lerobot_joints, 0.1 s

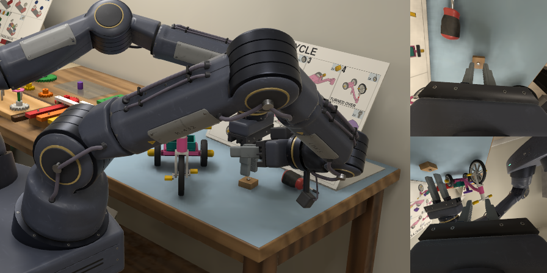R joints 63 43 38 93 21 83 63, 403 -264 140, -5 96 -26, -99 -1 17, 30. L joints -30 80 26 43 -43 77 -28, 523 -189 41, 0 0 -100, -99 -11 0, 20. Torso joints 474. Base. Camera -519 -1000 618, 69 63 -36, 68 -73 3
{"right_j1.pos": 63.0, "right_j2.pos": 42.7, "right_j3.pos": 38.3, "right_j4.pos": 92.8, "right_j5.pos": 20.9, "right_j6.pos": 83.1, "right_j7.pos": 63.3, "right_grip.pos": 27, "left_j1.pos": -30.4, "left_j2.pos": 80.3, "left_j3.pos": 26.2, "left_j4.pos": 43.3, "left_j5.pos": -42.9, "left_j6.pos": 77.1, "left_j7.pos": -28.2, "left_grip.pos": 18, "t1.pos": 473.7, "forward.pos": 0.0, "left.pos": 0.0, "turn_left.pos": 0.0}

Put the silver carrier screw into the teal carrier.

{"right_j1.pos": 63.0, "right_j2.pos": 42.8, "right_j3.pos": 38.3, "right_j4.pos": 92.7, "right_j5.pos": 20.9, "right_j6.pos": 83.2, "right_j7.pos": 63.3, "right_grip.pos": 27, "left_j1.pos": -30.3, "left_j2.pos": 80.4, "left_j3.pos": 26.2, "left_j4.pos": 43.5, "left_j5.pos": -42.9, "left_j6.pos": 76.9, "left_j7.pos": -28.2, "left_grip.pos": 18, "t1.pos": 473.6, "forward.pos": 0.0, "left.pos": 0.0, "turn_left.pos": 0.0}
